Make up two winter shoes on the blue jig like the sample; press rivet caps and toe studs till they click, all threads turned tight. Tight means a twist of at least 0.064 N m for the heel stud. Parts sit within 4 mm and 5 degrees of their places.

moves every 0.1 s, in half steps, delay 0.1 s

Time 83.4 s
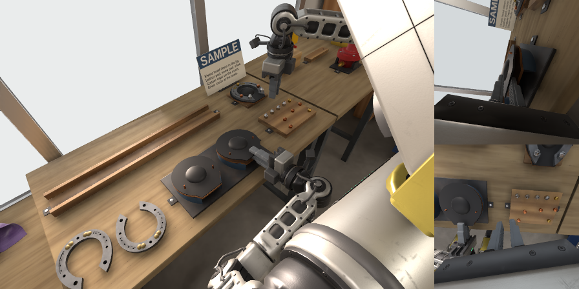C546 R539606405500600500553500585015e608560387 L519631369435511575507599491013e501636280

hold
L500498500
R502502501500500500505 L501496496
R517514499500508500500 L513494485
R534530498500516500500 L523492473e506500502
R553548497500524500500 L518470480e500494513
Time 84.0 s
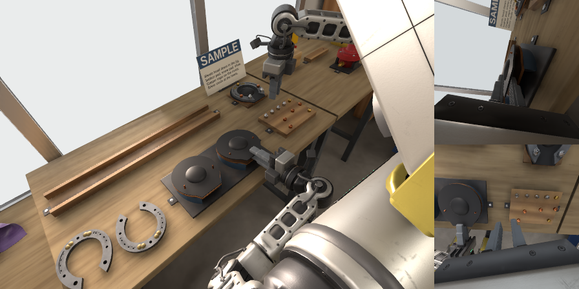C546 R540607405500600500555500584020e609561387 L520630367435512575508599491013e502636280

R561560497502528501500 L504448493
R559568499500528500500 L488428498496500499500
R551570498500524500500 L471416498495498496537
R532558497500516500500 L445428494492498491500e488496507
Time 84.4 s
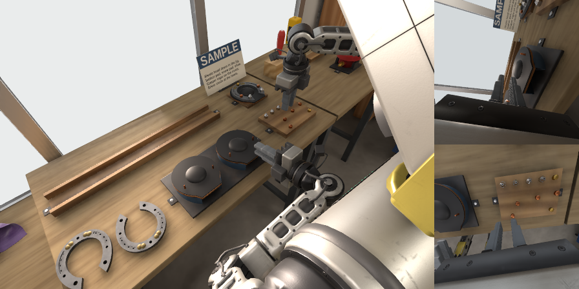C546 R552620404500600500570500571020e622566384 L521620364435513575508599490013e501635282

R515542498 L421446491489500488500
R504522499500502500500 L408458487487500488500
L407464489485500487500
L410468488485500487500
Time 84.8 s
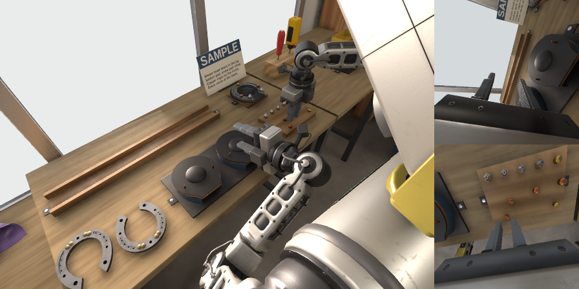C546 R557630404500600500575500566020e626569383 L505606363436524573516597482050e496634283

L414472489486500490500
L432478490490500493500
L454484493493498494500
L478490498497498497500
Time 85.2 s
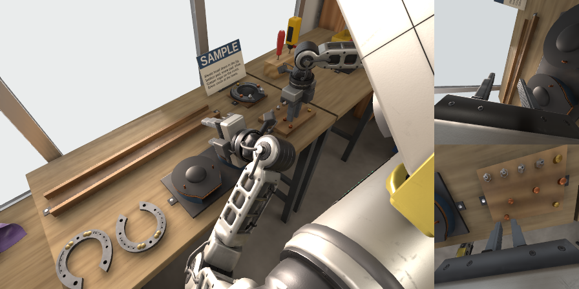C546 R557630404500600500575500566020e626569383 L487600360439537571523593472050e488632283

L494496500
hold
hold
hold
L499496504502500501500
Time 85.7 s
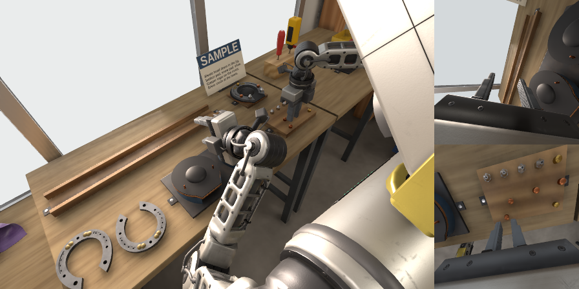C546 R557629404500600500575500566020e626569383 L485599360439538570525592471050e487631284

L498488508506502502500
L497480512511502505500
L497472518516502509500e480492503
L498462522519504512500e474488505
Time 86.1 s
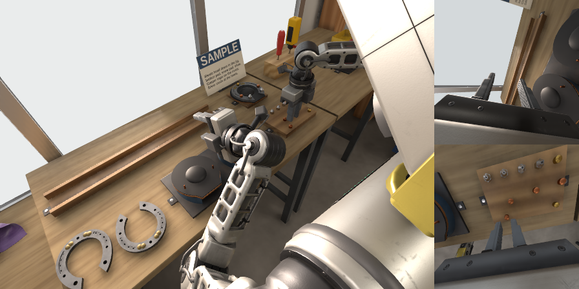C546 R557629404500600500575500566020e626569383 L484596362439533572522595476050e487631284

L499454525523508513500e474488503
L500448527527510514500e472488502
L504440530530510517500e470484504
L510432530534514520500e466482502
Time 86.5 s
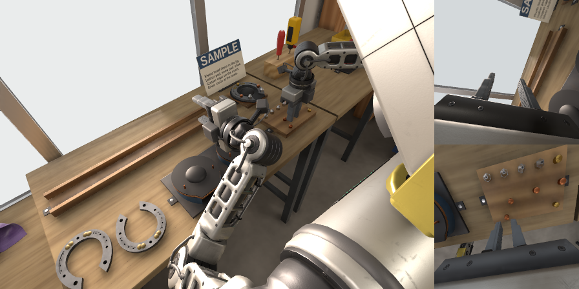C546 R557630403500600500575500566020e626569383 L484585368441512580511599493050e481628285

L517426528535518523500e462478501
L524424526534522525500e460476501
L532424524536526527500e458472500
L542426521536530527500e456470500
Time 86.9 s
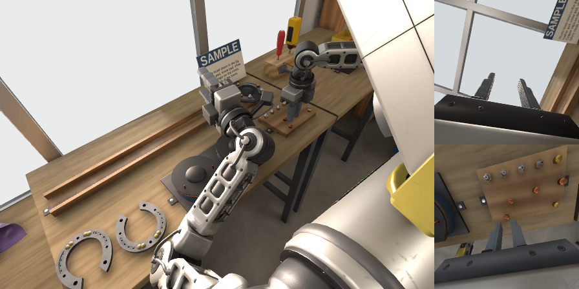C546 R557629404500600500575500566020e626569383 L488569374454480587495598519050e473624286

L552430515533534531500e454466499
L559438511530538534500e453462496
L567450507525542537500e452460494
L572466503518544539500e452456492
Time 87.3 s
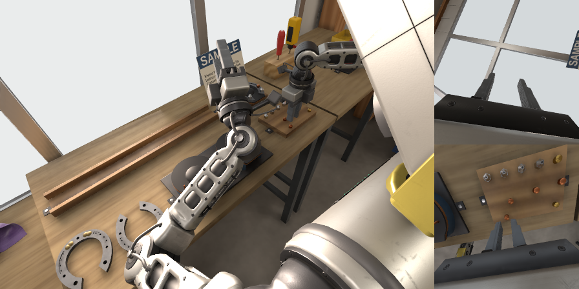C546 R557630404500600500575500566020e626569383 L500554377485452586481587545050e463616286

L573482499511546541500e453454490
L573500494506546543500e455450489
L569520491499546546500e456448485
L560538487490544547500e458446481
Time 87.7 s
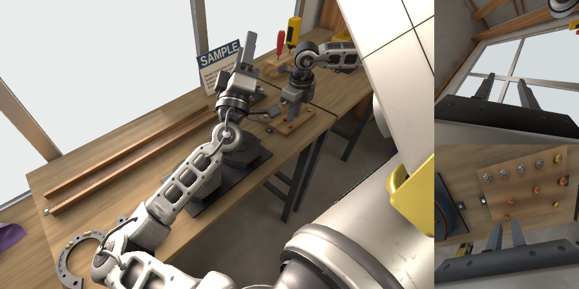C546 R557629404500600500575500566020e626569383 L516552377531448580473576560050e453606284

L547556483482542547500e460446480
L531572480473538548500
L513586479466532550500
L491594474462526549500e471448472
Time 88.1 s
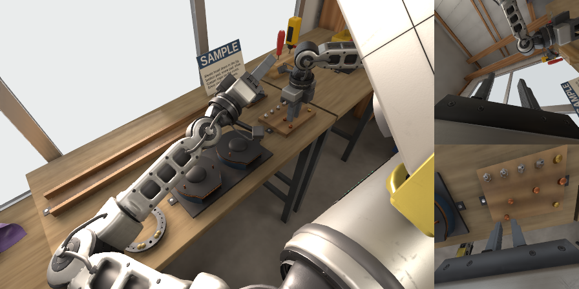C546 R557630404500600500575500566020e626569383 L525565373567478571464574557050e444594280

L469598472459520548500e476456470
L446600469452512548500e476452468
L427594466451504546500e479448467
L412588459450498543500e481450465
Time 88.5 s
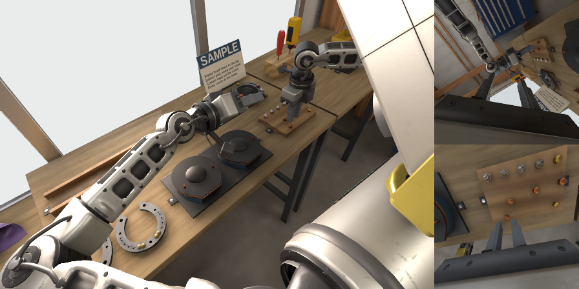C546 R557630404500600500575500566020e626569383 L516587367575527561443573538050e438583273

L399578453448492543500e486456469
L390566449448486541500e489458467
L386554443451482538500e490460464
L385544437454478534500e492470462
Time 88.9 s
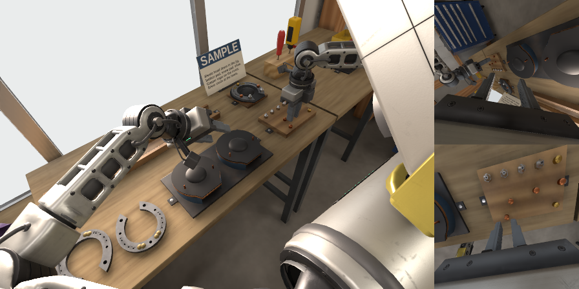C546 R557629404500600500575500566020e626569383 L493603356555568548420560506050e435574265

L388532433457474533500
L393520433458474529500
L399512432461474526500
L409504433466474523500
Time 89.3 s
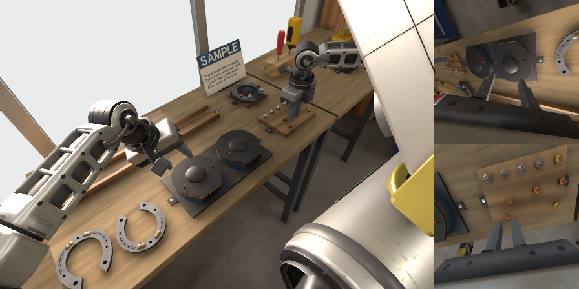C546 R557630404500600500575500566020e626569383 L468609342529591530411537473050e433567257

L419498434468474522500
L431496438473476519500
L442494443476478516500
L450492450479480515500
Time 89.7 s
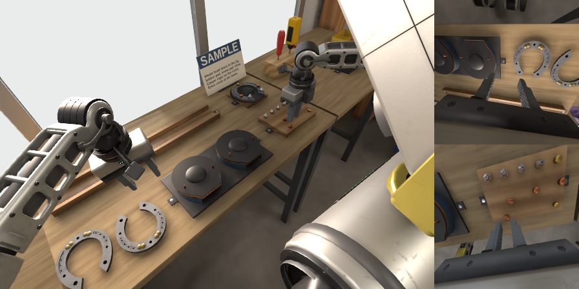C546 R557630404500600500575500566020e626569383 L451608328510599513415515450050e433564251

L460492459484484512500
L470492468487486509500
L480494475490490505500
L488496484494494505500
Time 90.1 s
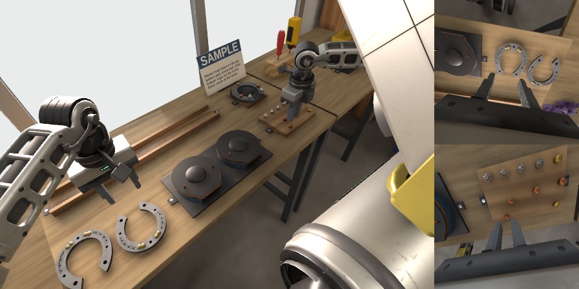C546 R557629403500600500575500566020e626569383 L443607319501600502421502439050e433562247

L494498492
hold
hold
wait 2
L502522501
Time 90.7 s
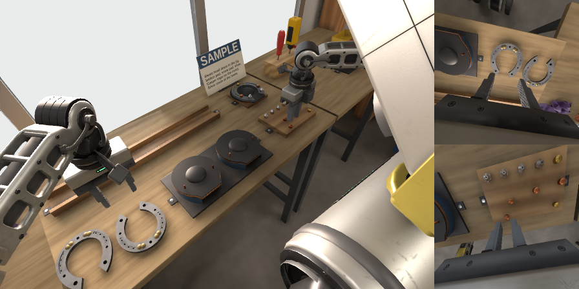C546 R557629404500600500575500566020e626569383 L442606317500600500422500437050e434562246

L502548501498500499500
L500572500
L500584500
L502588499e497522497
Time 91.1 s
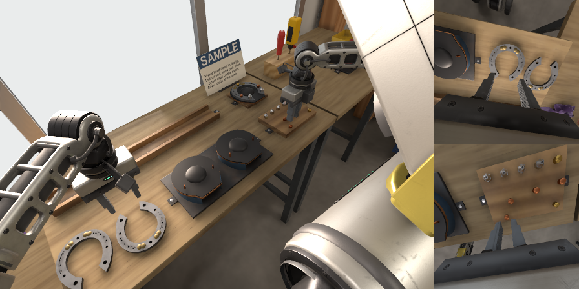C546 R557629404500600500575500566020e626569383 L442616318500600499422500437050e433565246

L502584499e500518500
L502564499
L500542500
L500522500500498500500
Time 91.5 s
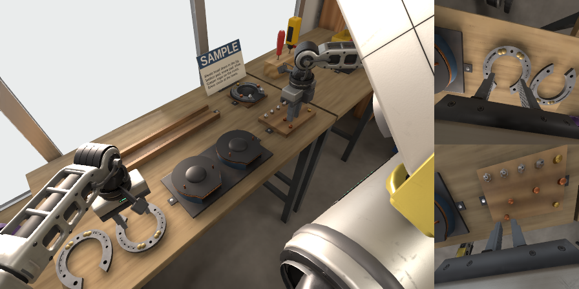C546 R557630404500600500575500566020e626569383 L442633317500600499422500437050e433570246

hold
hold
hold
L502518499
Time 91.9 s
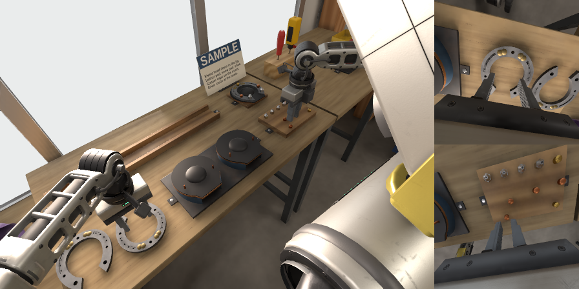C546 R557629404500600500575500566020e626569383 L442636317500600499423500437050e433571247

L503536497502500501500
L503538497
L501528498
L500516500
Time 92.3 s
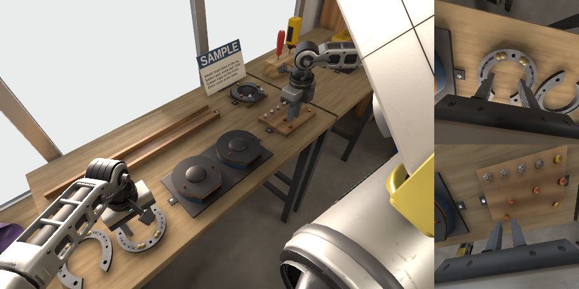C546 R557629404500600500575500566020e626569383 L443642317500600500423500437050e433572247

L500506500500500500523
hold
L499500498
hold
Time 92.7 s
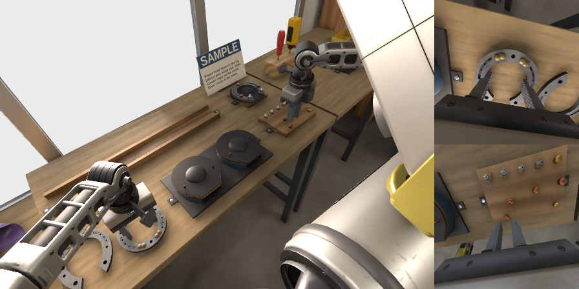C546 R557629404500600500575500566020e626569383 L443644317500600500423500437062e434573247

hold
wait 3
L498470499
L500440500500502500500
L507412506500508500500
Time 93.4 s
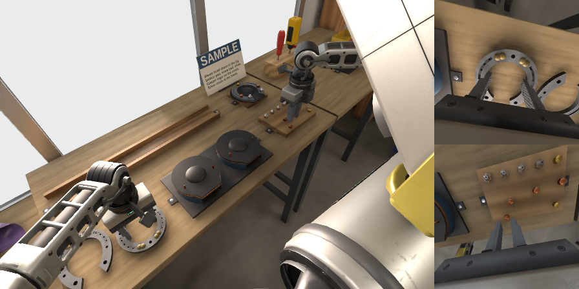C546 R557630404500600500575500566020e626569383 L443642316500600500423500437062e434573246

L513406512500518500500
L529426529500542500500
L545456545500566500500e501478554
L553480553500580500500
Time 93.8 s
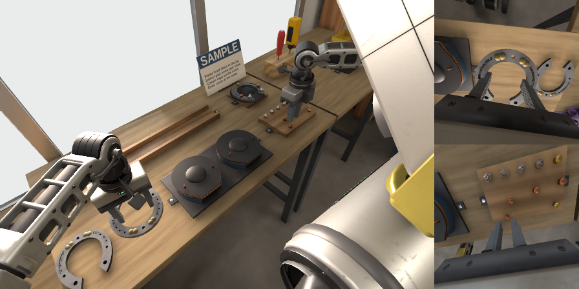C546 R557629403500600500575500566020e626569383 L446624319500600500413500451062e433568248

L556492556500584500500
L556496556500584500500
L556498556500584500500
L556498556500586500500
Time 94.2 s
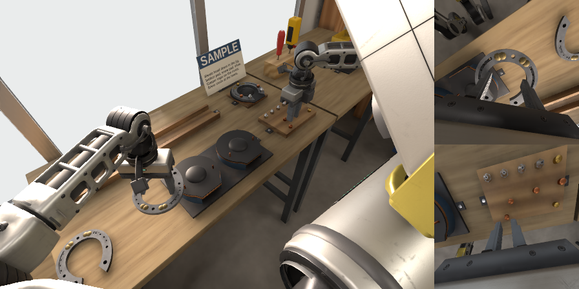C546 R557629404500600500575500566020e626570383 L458622331500600500401500511062e434566263

L557498554500586500500
L557498554500586500500
L556498556502584501500e528492567
Re500496500 L556496556502584501500
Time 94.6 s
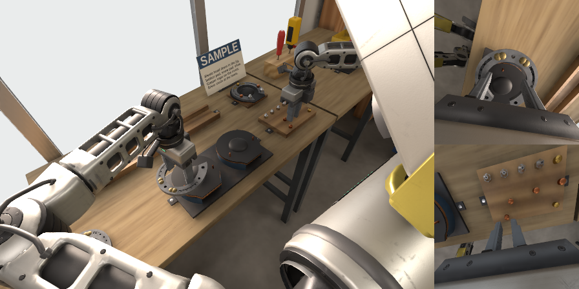C546 R557629404500600500575500566020e626570383 L471622344500600500428500570062e439567279

L557496554500586500500
L559498555500586500500
L557500554500586500500
L556496556500586500500
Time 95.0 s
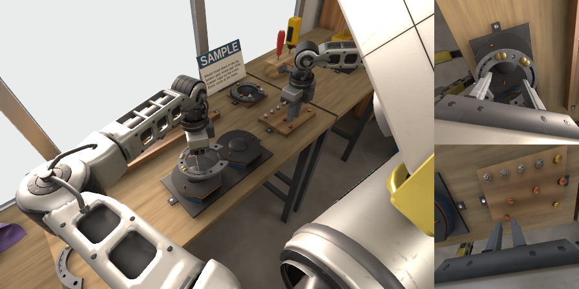C546 R557630404500600500575500566020e626569383 L483622356499600500485500599062e447565294

L556496556500584500500
L555498554502582501500
L552498551502578501500
L542496540500564500500
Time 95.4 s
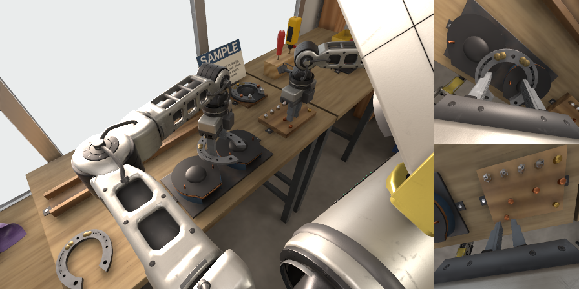C546 R557630404500600500575500566020e626569383 L496622368499600500547500588062e458566306

L529496528500546500500
L514498515502524501500
hold
hold
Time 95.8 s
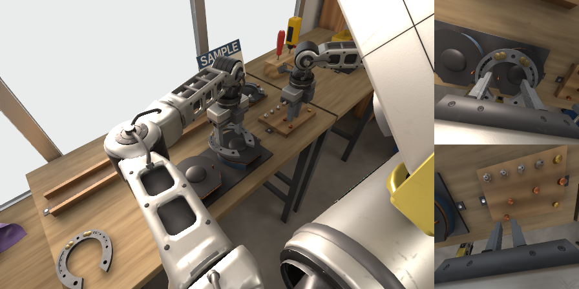C546 R557630404500600500575500566020e626569383 L502622375499600501575500566062e466566312

hold
hold
L517504511
L531514524
L532524524
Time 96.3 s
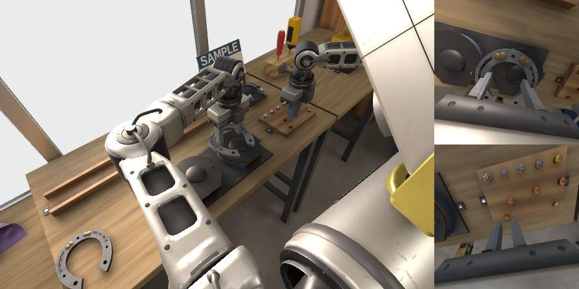C546 R557629403500600500575500566020e626569383 L504622376499600501575500566062e467566313

L522528517500498500500
L510528507
L504524501
L500522500
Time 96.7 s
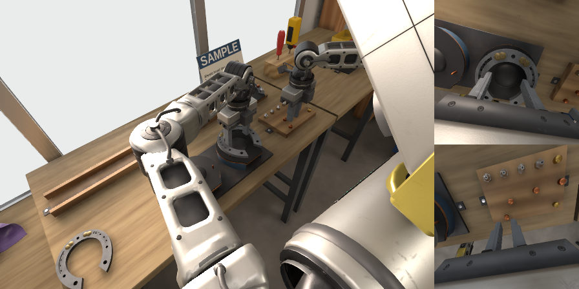C546 R557630404500600500575500566020e626569383 L509629380499600501575500566062e473570317

L500520500
L500510500
hold
hold
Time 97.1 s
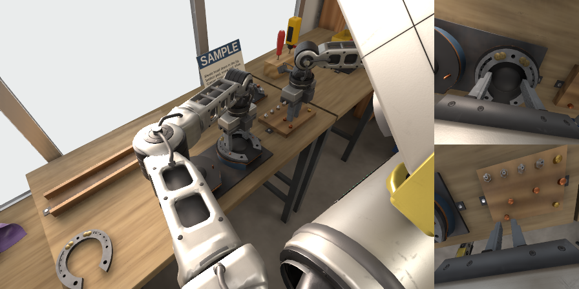C546 R557630404500600500575500566020e626569383 L509633380500600501575500566062e473572317

L501500498500500500495
hold
L500500500
hold
L500494500
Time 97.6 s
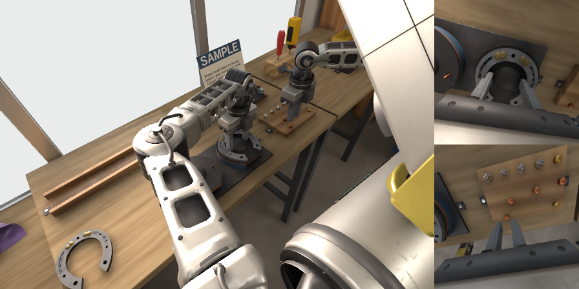C546 R557630403500600500575500566020e626569383 L509633379500600501575500566057e473572317

L500474500
L493456494500500500492
L471458477
L447470459
